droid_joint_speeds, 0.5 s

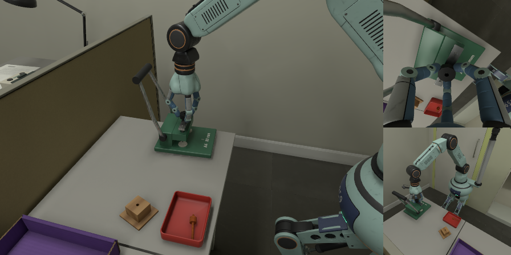R joints 12 31 85 3 53 168, 527 -118 113, 0 0 -100, -100 3 0, 30, tips 0 -23 145, 19 12 146, -19 11 146. Torso joints 162. Base. Camera 325 568 557, 21 -79 -57, -97 -26 0

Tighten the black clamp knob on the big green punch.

[0.00, 0.00, 0.01, 0.00, -0.01, -1.92, 0.67, 0.000, -0.028, 0.005, 0.028, 0.016, 0.007, -0.028, 0.015, 0.007, 0.000, 0.000, 0.000, 0.000]
